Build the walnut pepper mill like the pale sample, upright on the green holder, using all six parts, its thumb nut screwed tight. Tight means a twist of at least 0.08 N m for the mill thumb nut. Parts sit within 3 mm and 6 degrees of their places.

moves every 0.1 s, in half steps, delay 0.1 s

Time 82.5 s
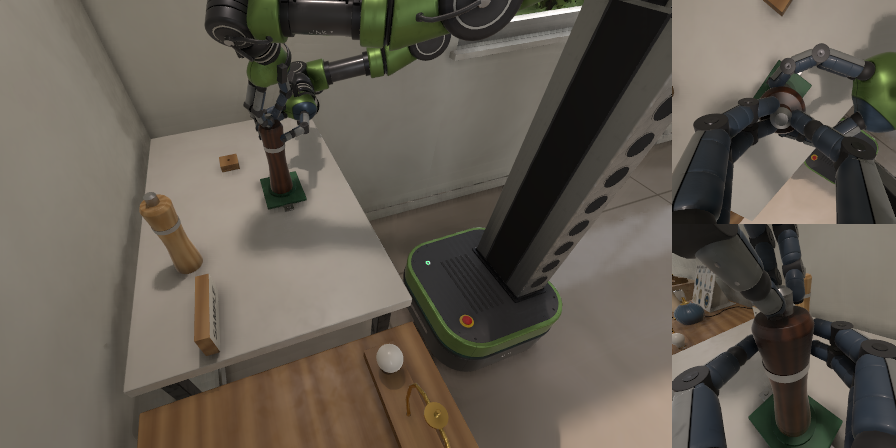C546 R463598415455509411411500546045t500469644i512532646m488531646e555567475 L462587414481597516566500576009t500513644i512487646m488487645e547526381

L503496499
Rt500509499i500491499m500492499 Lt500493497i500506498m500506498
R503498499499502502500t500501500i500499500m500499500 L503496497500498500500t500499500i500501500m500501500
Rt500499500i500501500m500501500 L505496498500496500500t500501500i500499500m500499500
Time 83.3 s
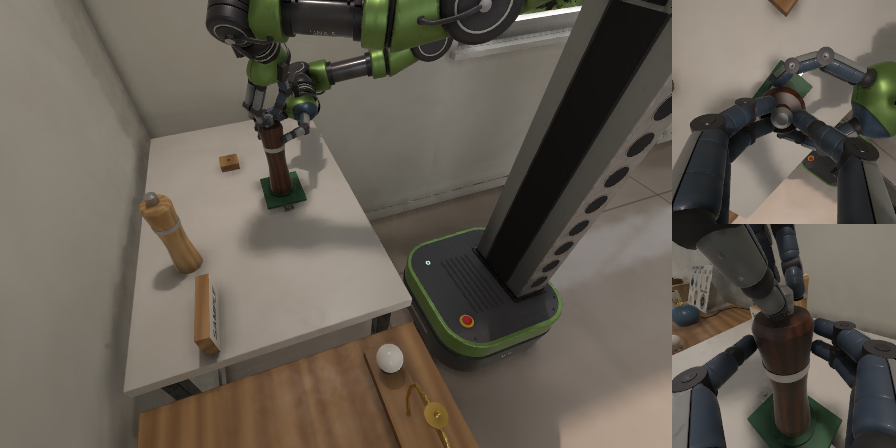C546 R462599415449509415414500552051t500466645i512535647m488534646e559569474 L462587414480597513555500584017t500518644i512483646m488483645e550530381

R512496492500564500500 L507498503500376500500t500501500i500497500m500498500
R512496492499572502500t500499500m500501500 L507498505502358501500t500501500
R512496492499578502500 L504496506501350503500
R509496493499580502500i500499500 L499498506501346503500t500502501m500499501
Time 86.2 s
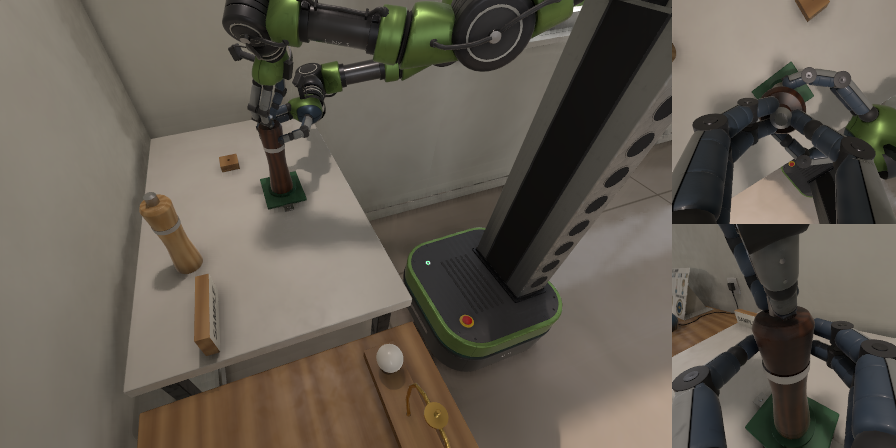C546 R462598415444508418417499556045t500469644i512533647m488531646e565571474 L462587414478597510546501589009t500513644i512487646m488487645e554536381

Rt500515496i500484496
Ri500485497 L507496499
Rm500488498
hold
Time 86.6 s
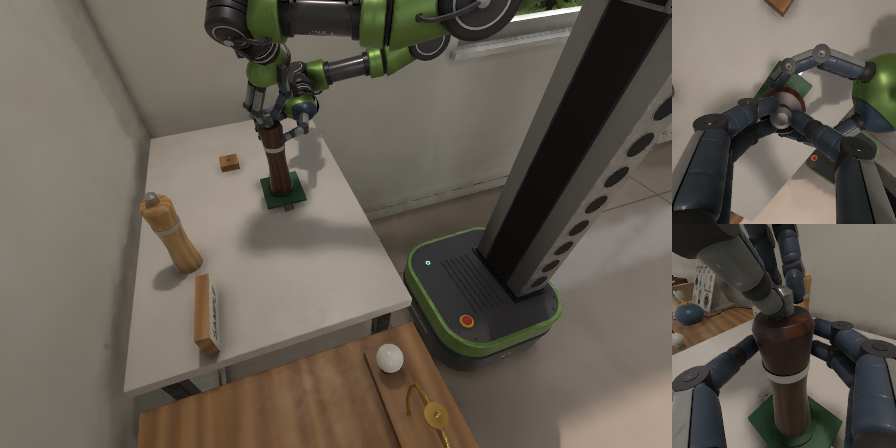C546 R462598415455509411411500546045t500469644i512532647m488531646e555567474 L462587414481597516565500576009t500513644i512487646m488487645e547526381

hold
hold
hold
L505494498
hold
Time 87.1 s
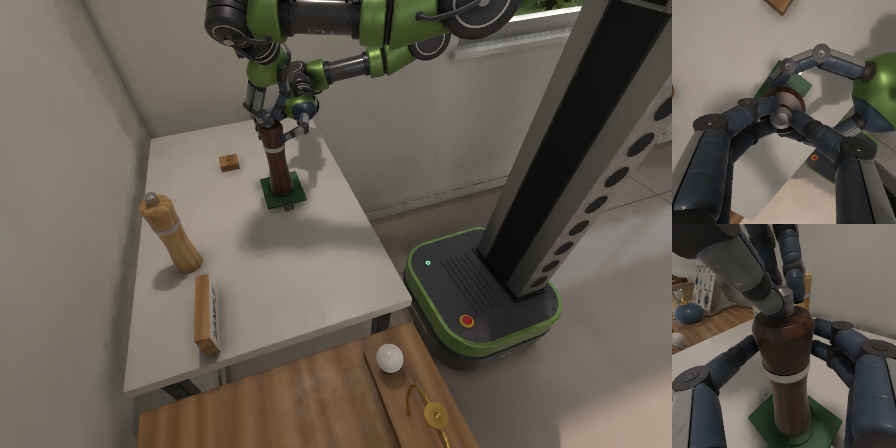C546 R462598415455509411411500546045t500469644i512533647m488531647e555567474 L462587414481597516565500576009t500513644i512487646m488487645e547525381

Rt500514497m500488497
hold
Lt500481491
Ri500486497
Rt500513497i500487497m500490498 Lt500483492i500514494m500514494
Rt500506499i500494499m500495499 L504496500t500492497i500506498m500506498
R503498499499502502500t500499500i500501500m500501500 L504496500500498500500t500501500i500499500m500499500
Rt500498500i500502500m500502500 L504496500500496500500t500502500i500498500m500498500
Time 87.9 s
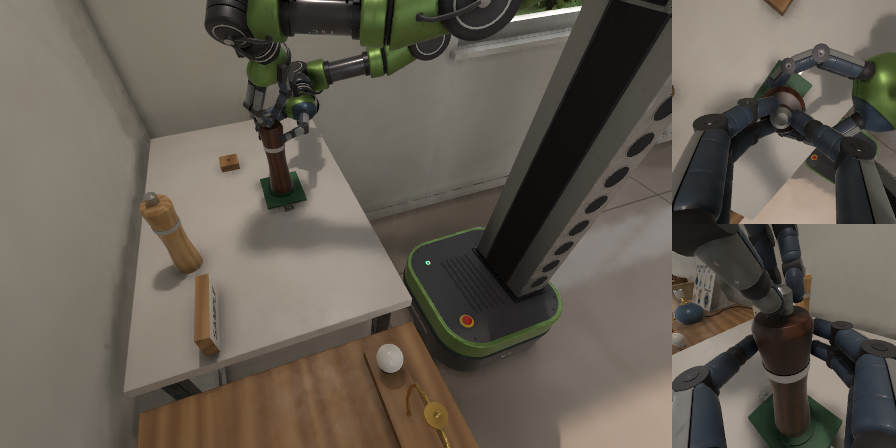C546 R462598415455509411411500546047t500468645i512533647m488531646e555567475 L462587414481597516565500576010t500514644i512486646m488487645e547526381

R505498498500504500500t500497500i500503500m500503500 L504498500500492500500t500503500i500497500m500497500
R506498496500518500500 L504498500500466500500t500503500i500497500m500497500
R507498494500536500500t500499500 L504498500500430500500
R509498493500554500500t500499500i500500501m500501500 L505498502500396500500i500498500m500498500
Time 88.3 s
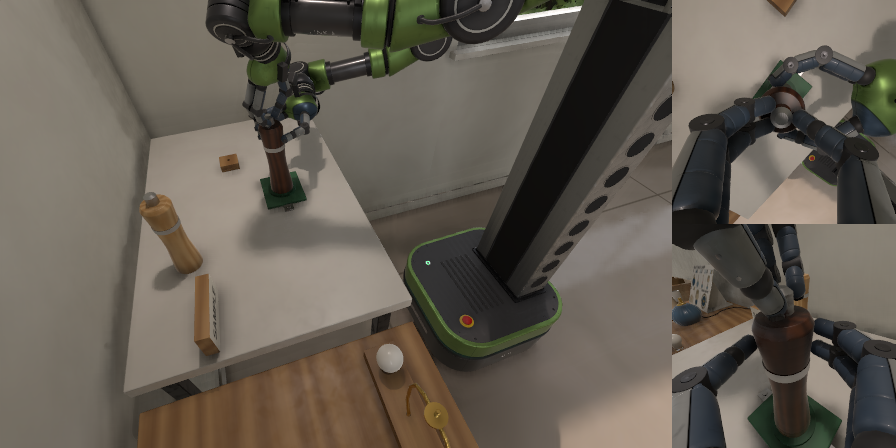C546 R462598415452509413413500549052t500466645i512535647m488533646e557568474 L462586414481597514560501580016t500517644i512483646m488484645e549528381

R512494492499566502500i500499500m500501500 L507498505502370501500t500502500i500498500m500498500
R512496492499574502500i500499500 L506496507502356501500
R510496491499578502500 L504498506501348503500
R510498491497580501500 L500496504501346503500t500502501i500499500m500498501
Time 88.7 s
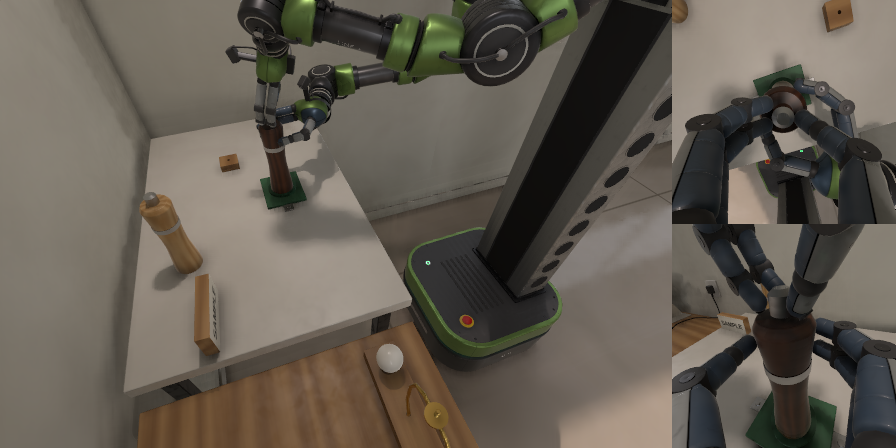C546 R463598414426509434434499575053t500465645i512535647m488534646e577574473 L462587414477597498498501600020t500519644i512481646m488482645e560544383

R508498492497580501500 L498498504500346504500
R509498495498570499500 L496496505500368504500
R508498497500546500500 L496496505499414506500
Rt500499501 L497496501t500501500
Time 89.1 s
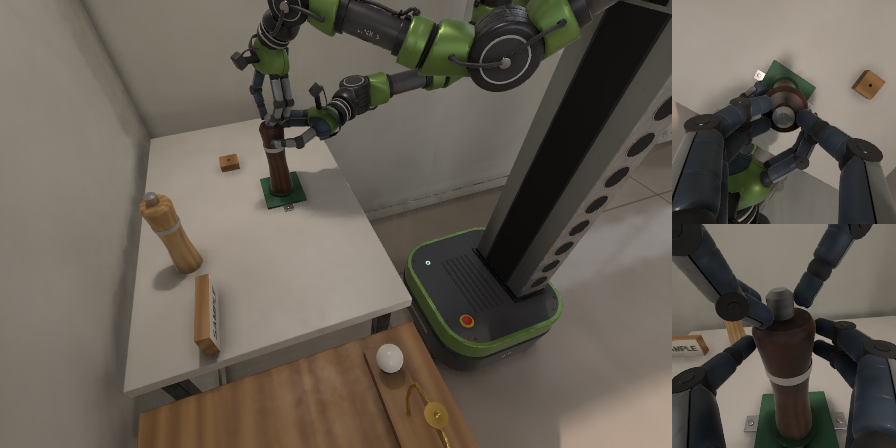C546 R463598414404509472472500596053t500465645i512535647m488534646e591576474 L462587415487597482423502564023t500521645i512480646m488480646e565547390

hold
hold
Li500499500
Rt500504500i500496500m500497500 Lt500497500i500502500m500503500
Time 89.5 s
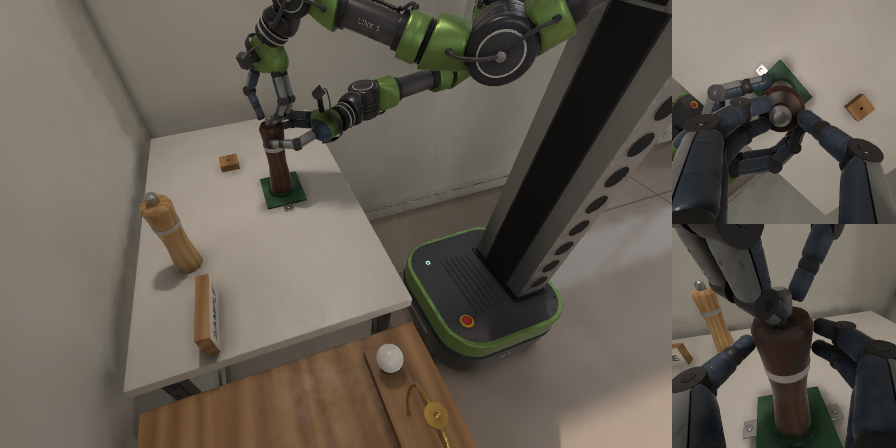C546 R463598414402509482482500598054t500464646i512535647m488534646e593576475 L462586415488597479413500549024t500522645i512480646m488480646e565547392

Rt500505500i500495500m500495500 L503498499500502500500t500495500i500504500m500504500
R503498499500498500500t500503499i500498499m500498500 L503498499500504500500m500505500
R503498499500496500500t500512497i500491498m500492499 L503498499500506500500t500495500i500504500m500505500
R503498499500494500500t500521494i500483496m500485497 L503498499500510500500t500498500i500501500m500501500
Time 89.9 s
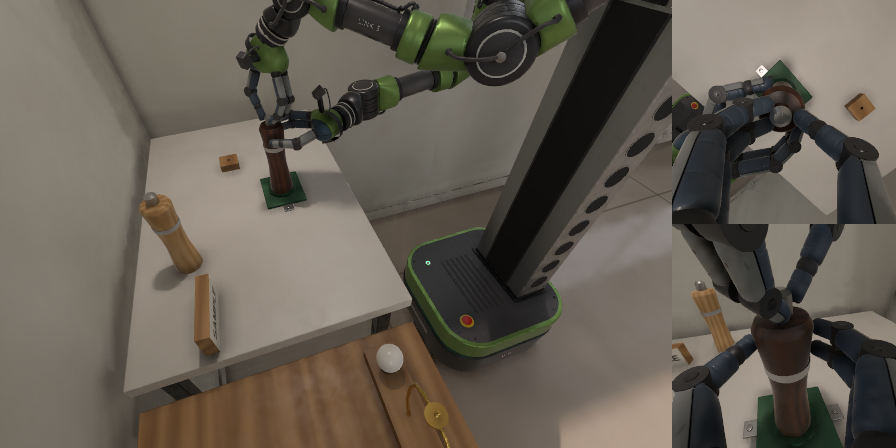C546 R463598414402509481481500598049t500467645i512533647m488532646e593576475 L462586415488597479413500550017t500517645i512483646m488484646e565547392

R502498501500476500500t500524492i500480495m500482495 L505498498500546500500t500490495i500508497m500507497
R500498504500456500500t500522493i500479495m500481495 L506498496500588500500t500481490i500515493m500514493
R499498508502436501500t500520495i500481496m500482496 L507498494500624500500t500481490i500516493m500515493
R498500510502426501500t500518495i500482496m500484496 L507498494502644501500t500479488i500518492m500517492
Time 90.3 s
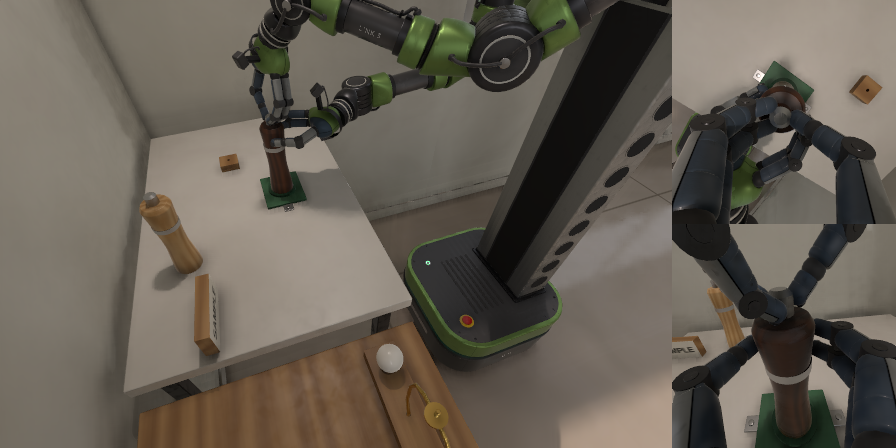C546 R463598414406509466466500594045t500469644i512532646m488531646e592576474 L462587415483597483432501574009t500513643i512485645m488487645e566548389

R495500511500422500500t500517496i500483497m500485497 L505496493502652501500t500477487i500520491m500519491
R495500511500422500500t500517496i500485497m500486497 L502496495504654500500t500476486m500520490
R495500511501428498500t500516496i500486497m500487497 L502494496504644500500i500521490m500521490
R496498509501434498500t500516496m500488497 L502494496504630500500t500476486
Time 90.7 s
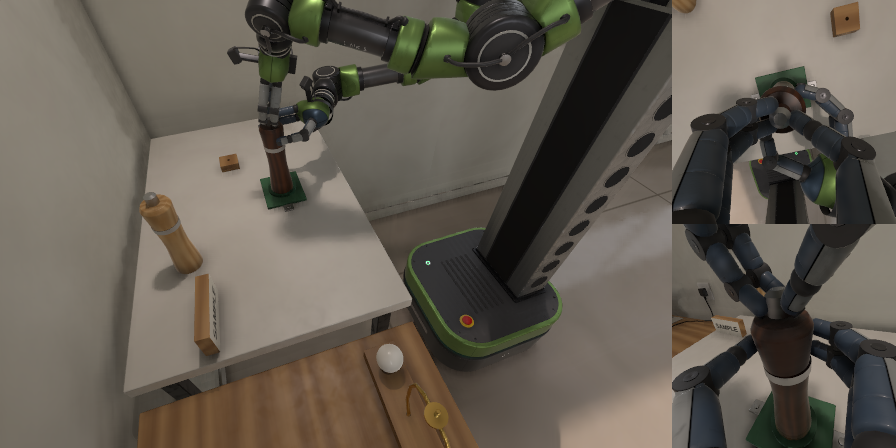C546 R463598414429508430430499571046t500468645i512532647m488530646e577574473 L462587414476597501510502599008t500512643i512486645m488487645e561544383

R499498508501444498500t500515496i500487497 L503494497503610499500
R502498505500462500500t500514497m500489498 L505494498503574499500
R505498504500478500500 L505494498503540499500
hold
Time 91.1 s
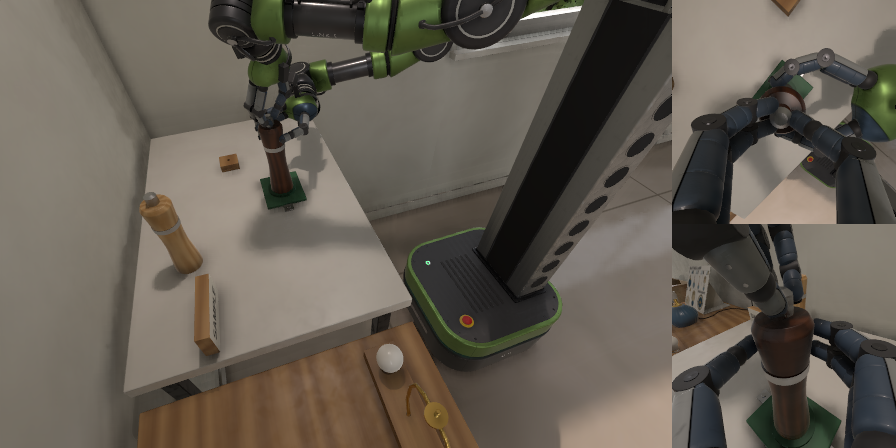C546 R462598415453508412412500547046t500468645i512532647m488531646e556568474 L462587414481597515564501577008t500512643i512487645m488487645e548527381

hold
R504498500
hold
R503498499 L503494497
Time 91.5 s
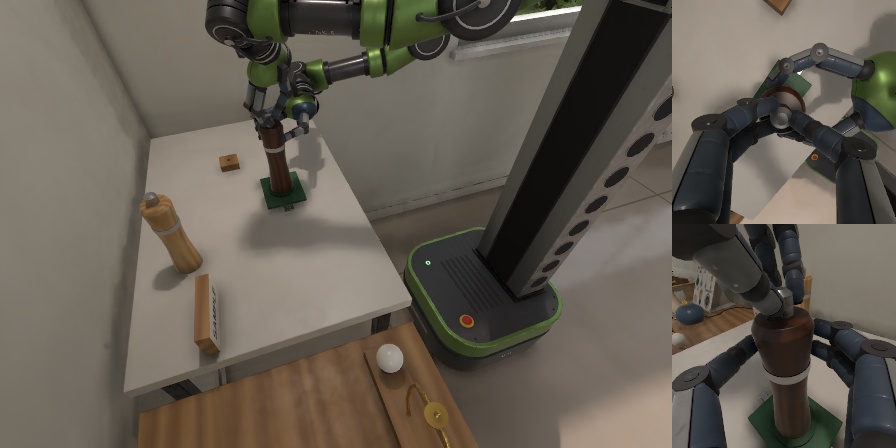C546 R462598415455508411411500545046t500469645i512532647m488531646e555567474 L463587414482597516566500575008t500513643i512487645m488487645e547526381

hold
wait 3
R504498500500502500500t500508499i500493499m500493499 L505494498503498499500t500486493i500511495m500512495
R504498500500504500500t500501500i500499500m500499500 L505494498503496499500t500499500i500501500m500501500
Rt500499500i500501500m500501500 L505496498502494501500t500501500i500499500m500499500
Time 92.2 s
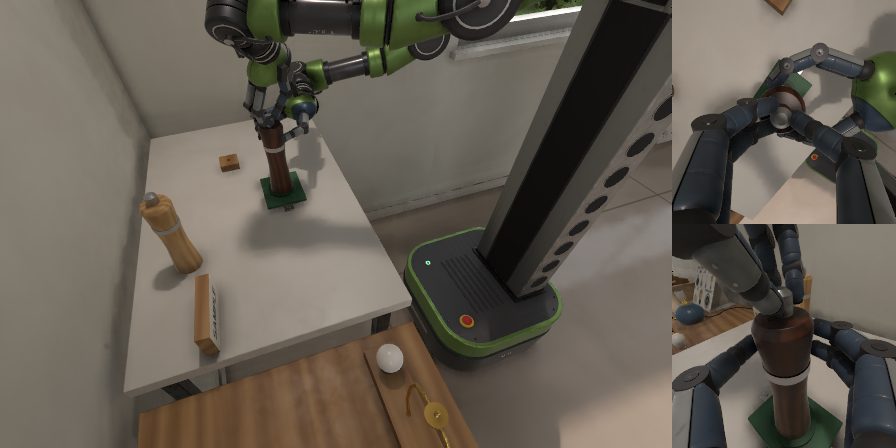C546 R462598415455509411411500545047t500468645i512532647m488531647e555567474 L462587414482597515565500576009t500513643i512486645m488487645e547526381

R505498498500508500500t500498500i500502500m500503500 L505498498500488500500t500502500i500498500m500497500
R506498496502522501500t500498500i500502500 L504498500500456500500i500498500m500497500
R509500495500542500500 L504498502500420500500
R509498493500558500500 L506498502500386500500
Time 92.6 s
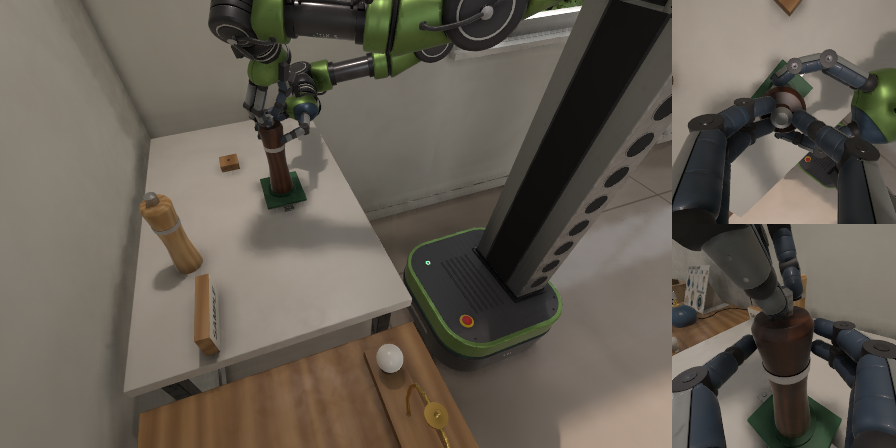C546 R462599415448509415415500552051t500466645i512535647m488534647e558569474 L462587414480597512554500584015t500516644i512484646m488484645e549529381

R512496492499570502500t500499500m500501500 L507496505502366501500
R510494491499576502500t500499500 L506496507501354503500
R510496491499580502500 L502498505501348503500t500500499i500500499
R508498491497580501500t500499500 L499498506501346503500
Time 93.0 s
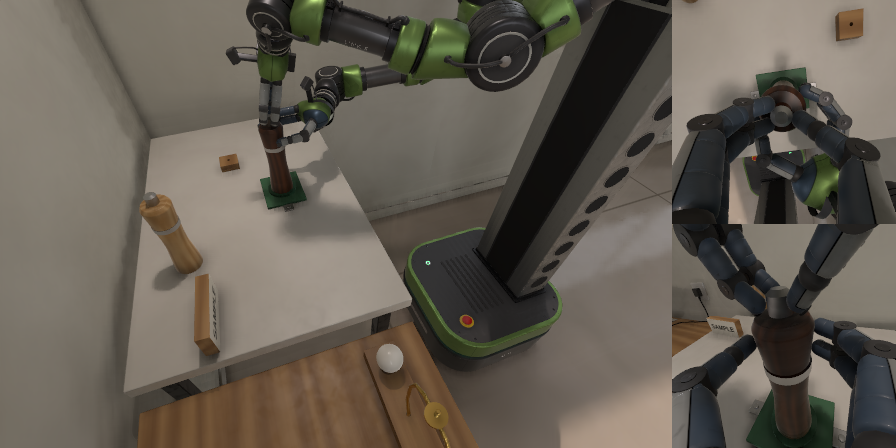C546 R463598414417509445445499584053t500465645i512535647m488534647e583575473 L463587414478597492470502595016t500516643i512483645m488484645e563547385

R508498492497580501500 L496498505501346503500
R509498495499562502500 L496496505500380504500
R508498497500538500500 L497496503499428506500i500501500
Lt500499500
